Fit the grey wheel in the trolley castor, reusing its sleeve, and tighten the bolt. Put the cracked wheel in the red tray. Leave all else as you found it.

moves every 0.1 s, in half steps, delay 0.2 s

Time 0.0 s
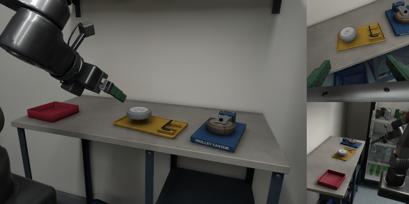C515 R472527393535555576585515450110e382430355

hold
B505502500
B516507500
B529512500
B533513500
B526510500
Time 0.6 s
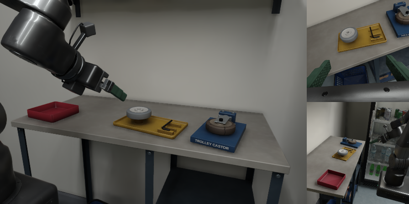C515 R472527399535555576585515450110e382430362

hold
hold
hold
hold
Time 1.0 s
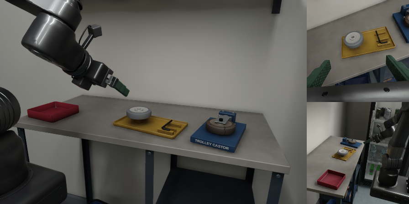C515 R472527407535555576585515450110e382430369

hold
R500500503
hold
hold
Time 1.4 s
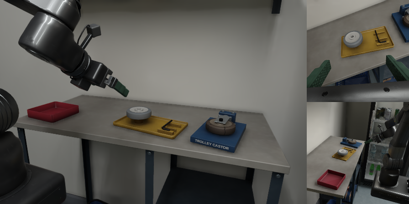C515 R472527407535555576585515450110e382430369

R501502504497494497460
R505504509492486494460
R510508513485476490460
R512512519479466484500
R518518524472454480460
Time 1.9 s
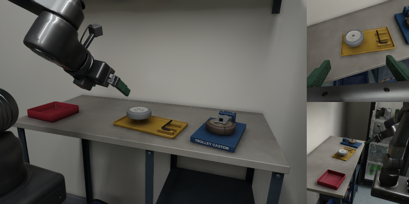C515 R473528408530558576590509458092e386429368

R522520529468444475460
R525522532465436469462
R526524533464434468500
R529524533465432467500
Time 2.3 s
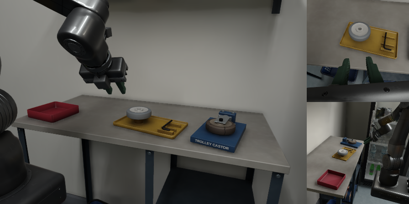C515 R477532414512571569599485498014e399428368

R529522533467432468500
R529522530470432468500
R530522532470430468500
R532522530470430468500
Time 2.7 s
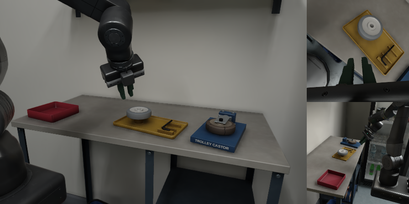C515 R484537421500585552580469551014e412428373

R533522532470430468500
R535522531471428470500
R536522532471428472500
R536522532470428474500
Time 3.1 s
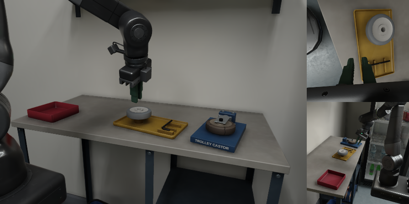C515 R491542428498595531533472590014e423430381

R536520532470428474500
R537520533469428477500
R540520533468428478500
R540520533468428478500
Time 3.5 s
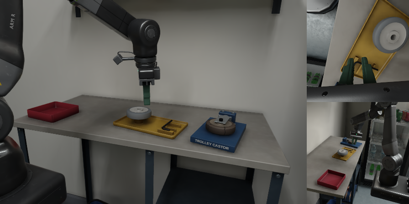C515 R499547435506599509477493597014e431434393

R540520533467428479500
R537522531468434484500
R535526528472442485500
R529530522478454488500
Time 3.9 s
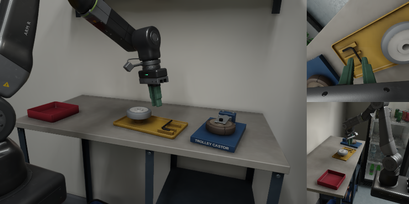C515 R508552442520598491432521570014e437439405

R522534515483466491500
R514536506489480494500
R507532502494490497500
R503522500
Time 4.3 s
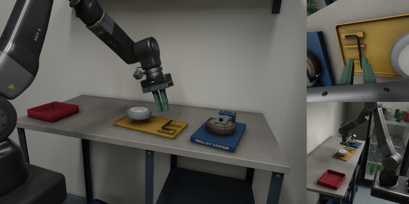C515 R514559446529594484418533546014e441444412

R500514497
R500506497
hold
hold
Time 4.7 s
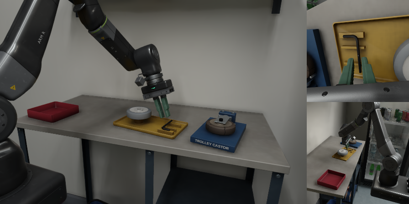C515 R514563446530594484417534544014e443446414

hold
hold
hold
R496496496
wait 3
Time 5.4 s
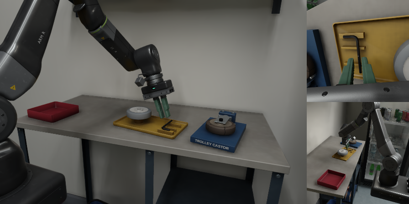C515 R514563446530594484417534544014e443445414

R499504499
R499512496
R502522493500498500500
R503528492
R504528493
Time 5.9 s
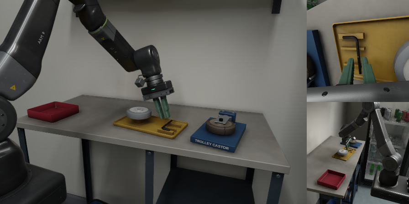C515 R514565445530594484417534544014e444446415

R506522494
R504516496
R502510496
hold
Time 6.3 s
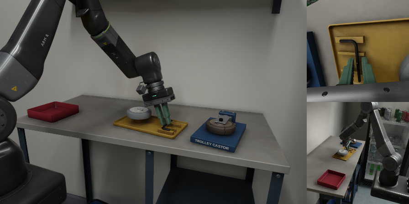C515 R516571444530594484417534544014e447449417

hold
R497498500500500500485
hold
hold
R499498499
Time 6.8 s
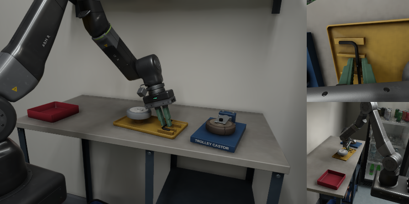C515 R516572444530594484417534544014e447449417

hold
hold
hold
hold
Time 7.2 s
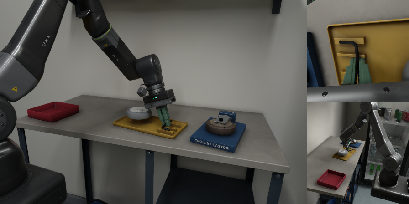C515 R516571444530594484417534543005e447449417

R499494499
R499486499
R500476497504502499500
R504468496507506499500
R511464495513514502500
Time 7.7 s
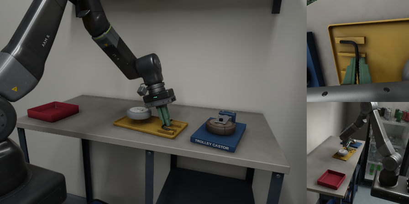C515 R516569444530594485417534544005e446448416

R520464492518524502500
R527468488528532501500
R533472485537538501500
R539476483541544502500
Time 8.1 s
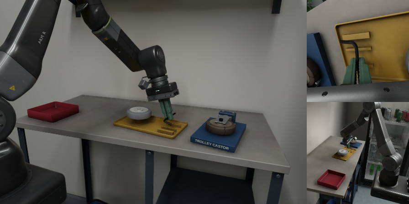C515 R521562442528596494426526562005e446445410

R544478483541546502500
R547478483542548501500
R547478483542548501500
R547476483542548501500
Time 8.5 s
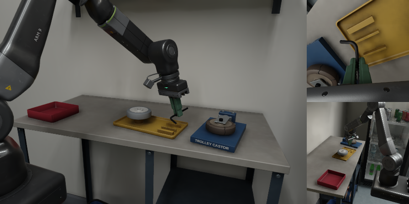C515 R529558439527596512447505585005e448443402

R549476481542548501500
R549476479542548501500
R551474479542548501500
R551472479541548500500
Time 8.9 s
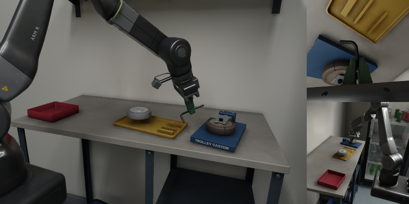C515 R540553436534589530481475595005e451442395

R551474479541546500500
R553474477544546500500
R554474476544548500500
R554472473542548501500
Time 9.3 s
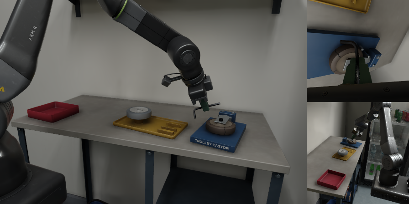C515 R552548431546578543514446583005e454442390

R553472474542546501500
R549480476538540499500
R542490480531534501500
R532500484525528501500
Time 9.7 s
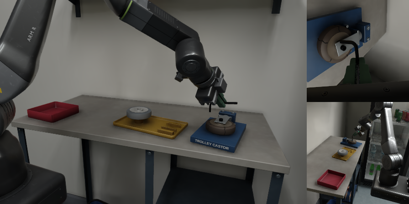C515 R564543426562564546539424552005e458444386

R522510488518520499500
R512518492510510499500
R503520497503504500500
R497516500
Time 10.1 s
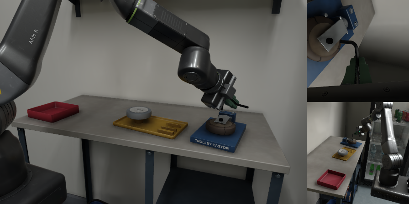C515 R571544422570556544547417531005e462446385

R497510500500500500500
hold
R497500500
hold
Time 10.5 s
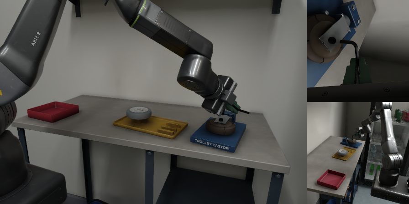C515 R571547422570556544547417530005e464447385

hold
R496502498500502503500
R494504497497506506500
R490508496493508507500
R490508498493508507500
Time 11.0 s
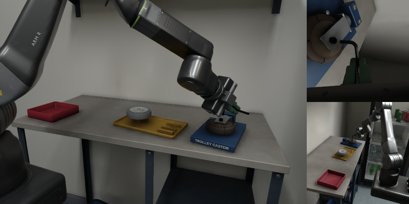C515 R571548422570557543549418530005e463447386

R492508500494508506500
R493506498496506504500
R494504500
R499504499500502500500
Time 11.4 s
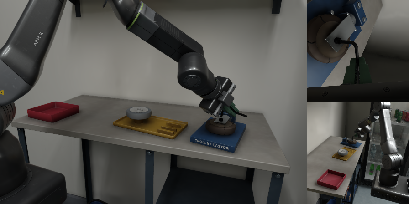C515 R569550422569563536554422531005e462447390

R500502500
R501500501500500497500
R500500500502500496500
R499500499503500494500
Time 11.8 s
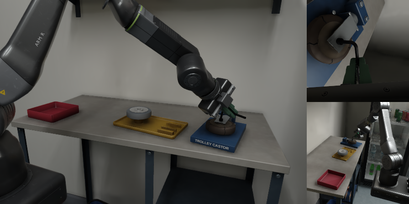C515 R569551422569563535555422530005e463448391

R496498498504500493500
R496498498504500493500
R496500498504498493500
R496498498504498493500
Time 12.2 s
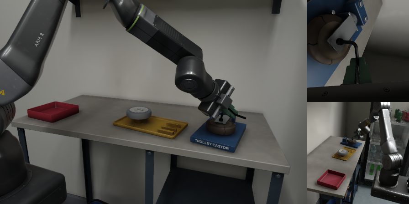C515 R569551422572559537552419528005e463447388

R496498498503500492500
R496498498504500490500
R494500500506496492500
R497498500506494492500
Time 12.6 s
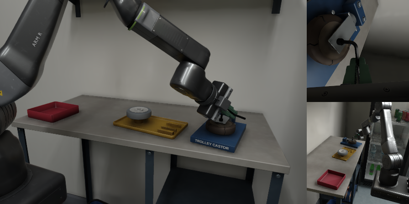C515 R569551422575554538547416526005e465448384

R497498500504494490500
R497498500503494492500
R497498500503496494500
R497498500501498499500
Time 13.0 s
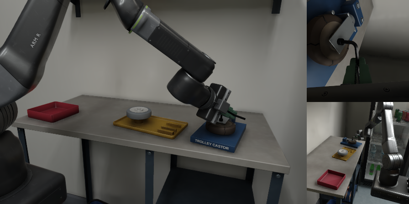C515 R569551422577547543540412525005e467449380

hold
hold
R497498500499500501508
R497498500498500504500
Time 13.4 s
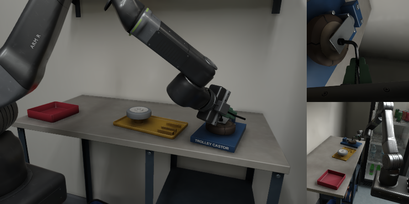C515 R569552422577546545539411524005e468449380

R496500501496500507500
R494500500494500508500
R494500500494500511508
R496500498494500511500
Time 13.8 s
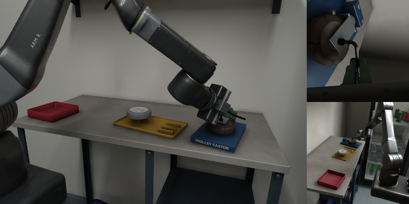C515 R569552422575550543542413526005e466448382

R497500500494500511500
R497498500494500511500
R496498498494500511500
R497498500493502513500
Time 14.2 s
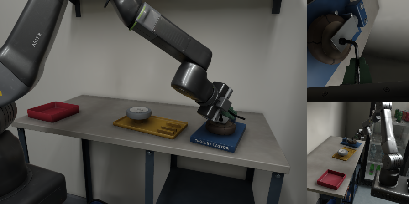C515 R569552422571558541549418530005e464447386

R497498500491502514500
R497498500490500515500
R496500498490500518500
R496500498488500522500
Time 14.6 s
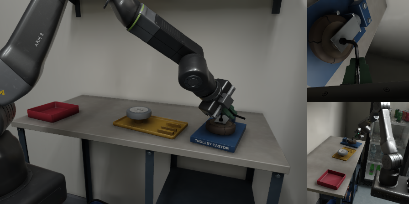C515 R569552422565567537557425534005e463448390

R494500500481500532500
R493502498475500540500
R494502497472500546508
R494502497472500549500
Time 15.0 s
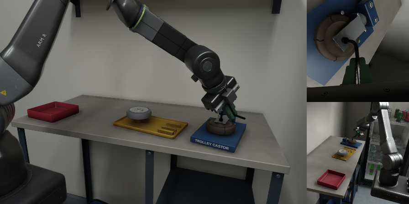C515 R568552421550582528570443543006e465450393

R494500497469500549500
R493498496471500547500
R494498497478500538500
R496498498487500524500
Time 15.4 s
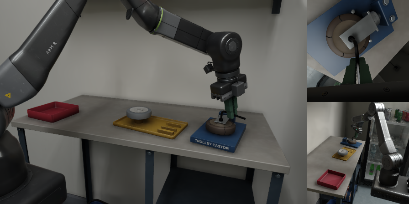C515 R567553421517598507584482551005e475460399

R496498498493500510500
R496498498497500503500
hold
R497498500
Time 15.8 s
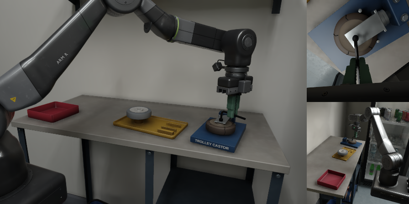C515 R567553421501600498586500552005e480466402

R497498500500500500490
R497502500
R499506499
R499516499
R499522499
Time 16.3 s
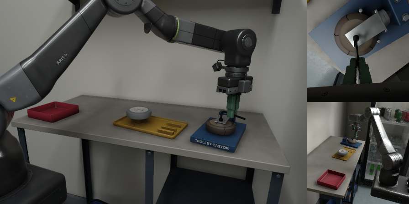C515 R567553420501600498586500551005e480466402

R497530497
R497538497500496500500
R499540499500488500500
R501542501500480503500
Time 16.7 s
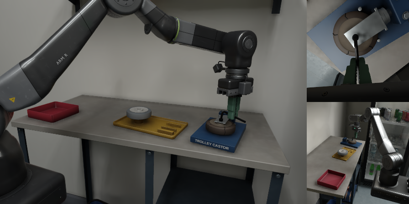C515 R567554420502600498586499551004e481466402

R504542504500470503500
R506540506500464503500
R507536507499462501500
R505534509499462501500
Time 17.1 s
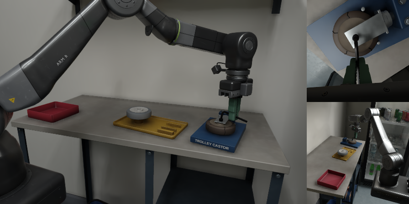C515 R569555421502600499577499564004e482468402

R505528509500466503500
R503522509500468503500
R503512509501470501500
R501504507501474501500
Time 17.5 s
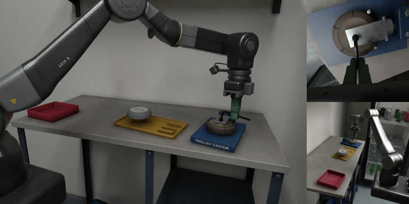C515 R571555423502600498558500581004e483470403

R500500506501480501500
R497496503501486501500
hold
R496496498
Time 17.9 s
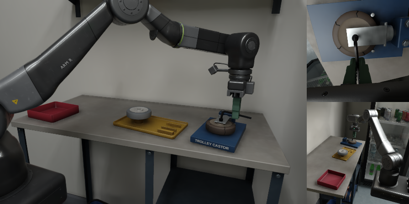C515 R572555424502600498548500588004e483471404

R496496498501498501500
hold
R496498498501498501508
R497498500501496499500
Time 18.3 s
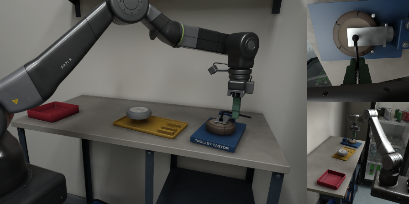C515 R572555424502600498547500588004e483471404

R499496501503492494500
R498496504514492489500
R498496504526494484508
R500496506542498480500
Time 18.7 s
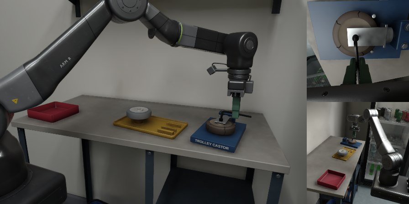C515 R572554425507600503543495590005e481468403

R500496506553500477500
R500494506556502477508
R500494506553502477500
R500494506549502479508
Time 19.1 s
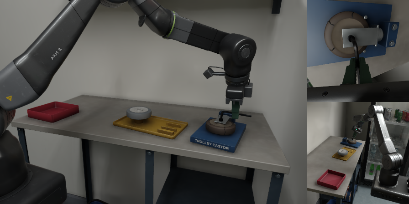C515 R572554426522591536539458582006e476459393

R498494504546502481500
R498496504543502481500
R499496501541502483500
R499496501540500484500
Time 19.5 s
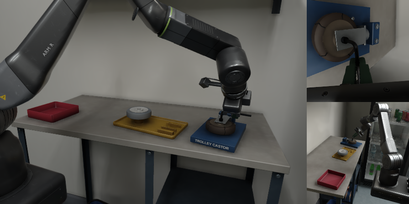C515 R573553427535569563531427561006e476456384

R497496503537500484500
R497496503529500487500
R497496503520500489500
R499496501
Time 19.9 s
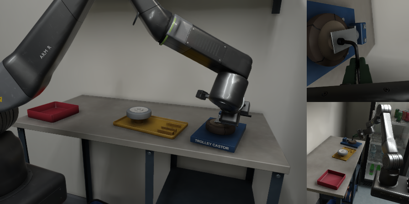C515 R573552427543545578523411540005e480459377

hold
hold
hold
hold
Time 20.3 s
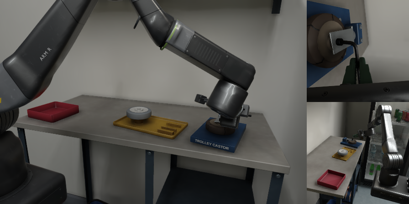C515 R573552427544541580520409536005e481460376

R499498501500498500490
R499498501497498503500
R499496501494498503500
R497492500496498501500
R497486500497498500500
R497480500
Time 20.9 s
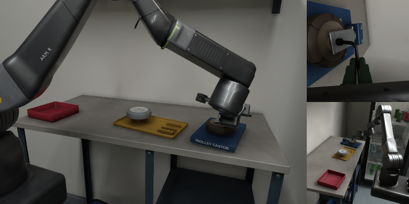C515 R573552428542544579521410539005e480459377

R497480500
R497486500
R497492500
hold
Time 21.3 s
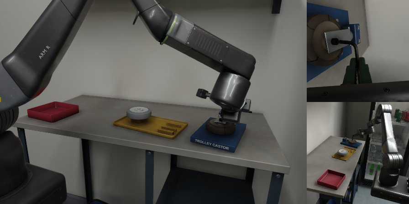C515 R573549428541545579521411540005e478458377

hold
R497490500
R497484500
R493478501497498500500
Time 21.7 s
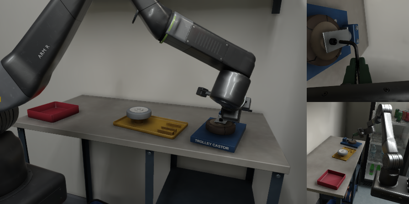C515 R573548428541545579521411539005e478457377

R487476504492494500500
R474478508482488498500
R463484510472484496500
R450498514461478493500
